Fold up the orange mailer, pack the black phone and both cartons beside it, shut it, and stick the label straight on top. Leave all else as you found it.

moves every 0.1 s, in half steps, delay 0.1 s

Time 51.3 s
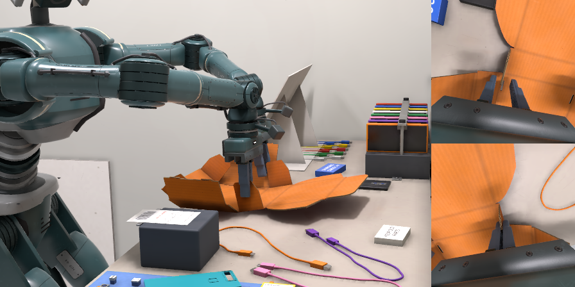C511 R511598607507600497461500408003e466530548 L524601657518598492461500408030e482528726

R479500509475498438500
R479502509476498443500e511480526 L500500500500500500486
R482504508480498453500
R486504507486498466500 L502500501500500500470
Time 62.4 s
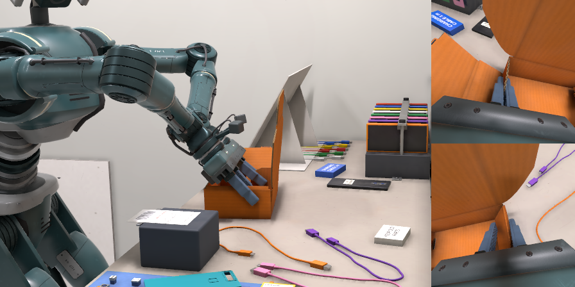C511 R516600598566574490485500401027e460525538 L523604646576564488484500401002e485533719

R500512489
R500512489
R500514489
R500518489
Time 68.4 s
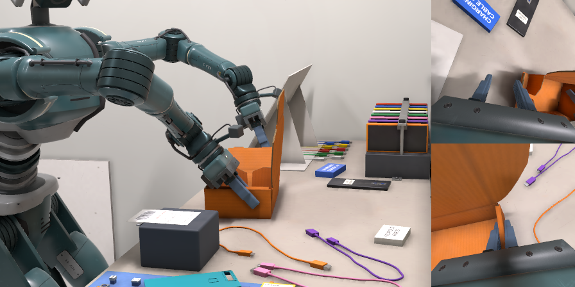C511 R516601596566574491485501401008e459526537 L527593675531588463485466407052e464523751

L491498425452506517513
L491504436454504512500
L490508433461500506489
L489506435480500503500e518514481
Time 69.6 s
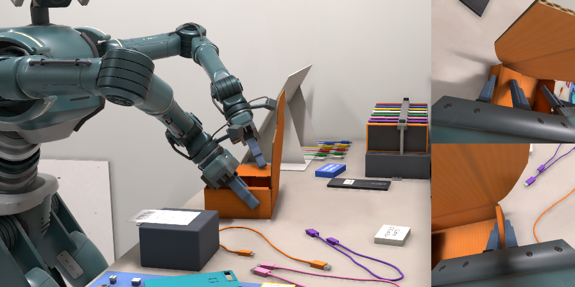C511 R516601596566574491485501401008e459526537 L523595644540584462484466407033e478519733

L501526498545492462500
L501520498525496476500
hold
hold
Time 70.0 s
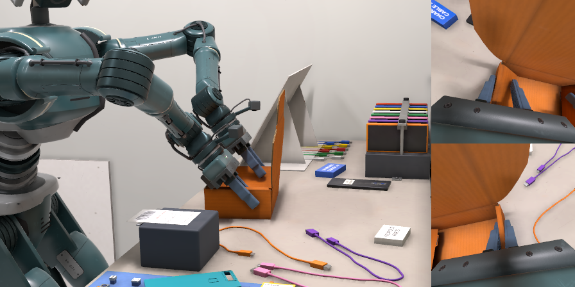C511 R516601596566574491485501401008e459526537 L523598644559579486484495401033e485518718

L502504501500502500500
hold
hold
L501514503504498491496
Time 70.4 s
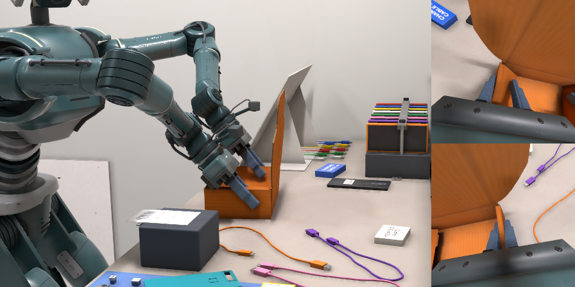C511 R516601596566574491485501401008e459526536 L523598644559579486484495402033e485518717

L501522503507498481490
L501524503506500485500
L500522500502502494490
L500518504500500500490
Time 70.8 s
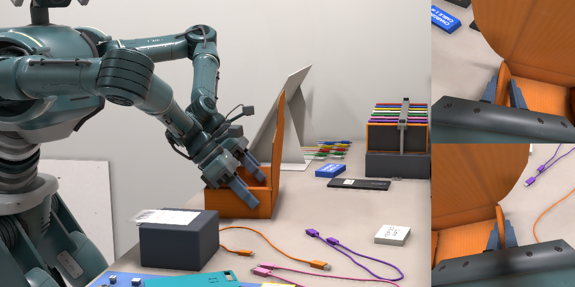C511 R516601596566574490485501401008e460526537 L523600645567574490484500401022e486521715

L500514504499500502490
L501514507499500502490
L501514507501500503490
L501514509
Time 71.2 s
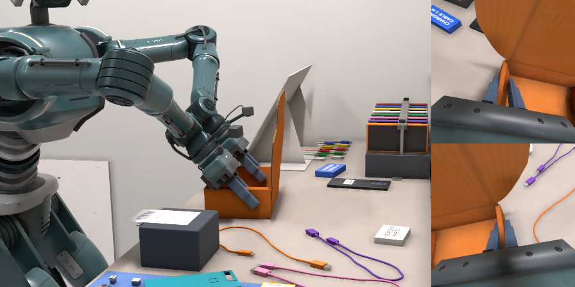C511 R516601596566574491485501401008e460526537 L523600645567573488484499401020e486521716

hold
L501516507
L501516507
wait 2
L501512507
L501510507
L501506507
L501504507
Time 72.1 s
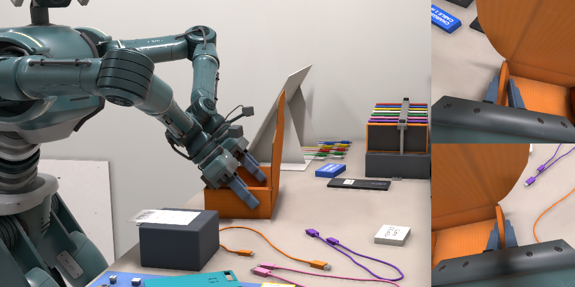C511 R516601596566574491485501401008e460526537 L523600645567573488484499401019e486521717

hold
hold
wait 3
L499504502504500501510
L499504497504500501509
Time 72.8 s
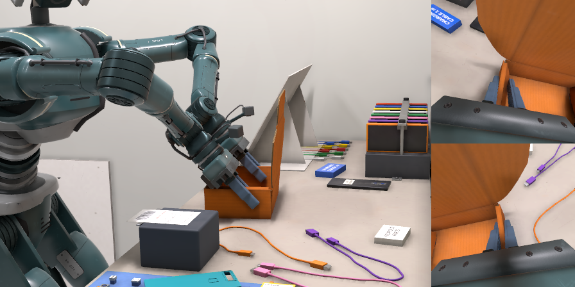C511 R516601596566574491485501401008e460526537 L523600645567574488484498401019e486521717

L500510496
L503514499
L502518501
L500518500
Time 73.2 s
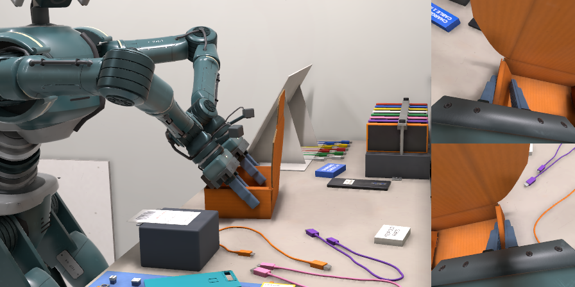C511 R516601596566574491485501401008e460526537 L523602645566574489484500401029e486522715

L499514502
L501506503500500500471
L502502505
L502500505
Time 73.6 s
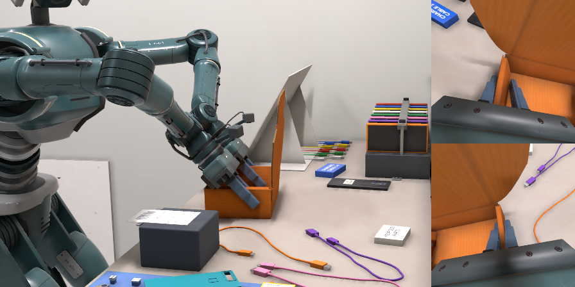C511 R516601596566574491485501401008e460526537 L523604645566574489484500401026e486524715

L501500507
L501500507
L503500508
L503500508
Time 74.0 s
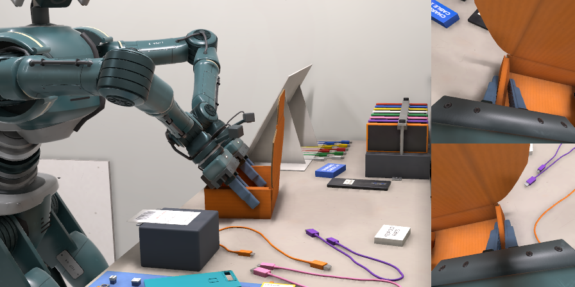C511 R516601596566574491485501401008e460526537 L523604645566574487483498401021e486524716

hold
L501502507
hold
hold
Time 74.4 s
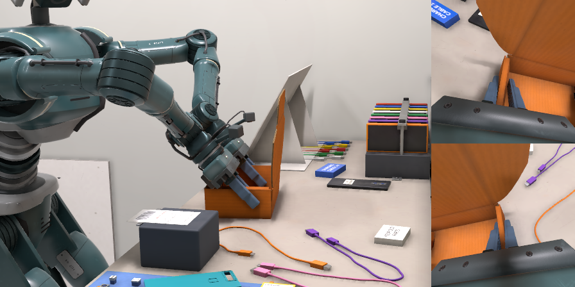C511 R516601596566574491485501401008e460527537 L523604646566574487483498401020e486524717

hold
hold
L501500507504498500510
L501498507504498500504
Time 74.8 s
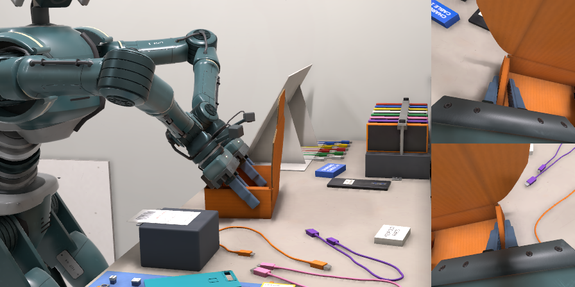C511 R516601596566574491485501401008e460527537 L523604646566574487483497401020e486524717

L502496512
L503492514
L503494519
L505496519
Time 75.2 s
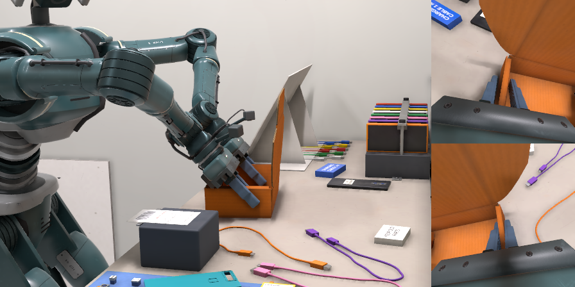C511 R516601597567574492486502401008e460526537 L523603647566574488483498401026e485523718

L505498519
L506500517504498500473
L504500510
L504502506505496498500
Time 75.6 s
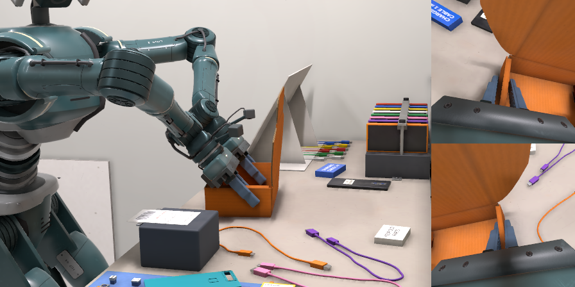C511 R516601598567574493486503401009e460527537 L523603648565574486482498402019e485522720

L504502501
L501504496
L501502496
L500500496
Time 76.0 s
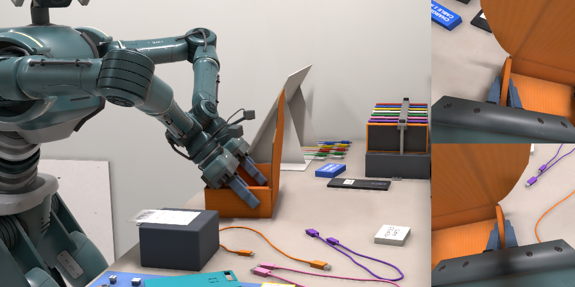C511 R516601596567574492485502401009e459527537 L523603647566574488483499401012e485523718

L501500498
hold
hold
hold
R500500500497500501505 L500498500500500500505
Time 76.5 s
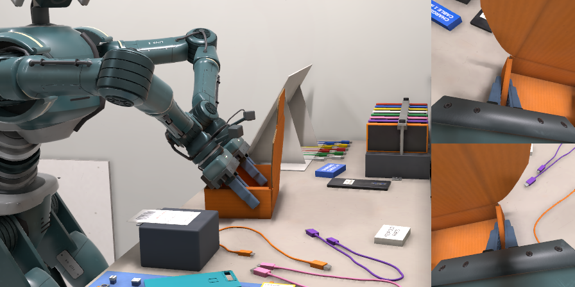C511 R516601596567574491485501401009e459526536 L523603646566574489484500401010e486523717

R500502500 L500500500
R500508500 L500506500
R500514500 L500512500
R503520499 L500516500
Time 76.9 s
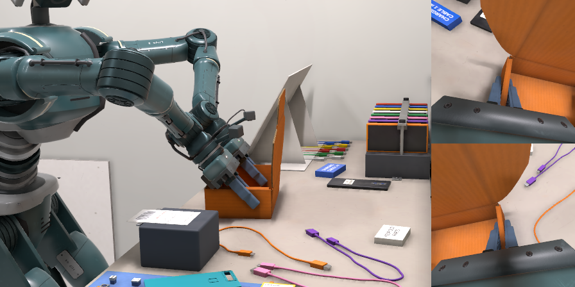C511 R516601596566574491485501401009e460527537 L523604647566574489484499401010e486523717

R503526499 L500520500502500501505
R503534499499500502505 L500528500502500501500
R503538499 L500534500
R503534499500500504505
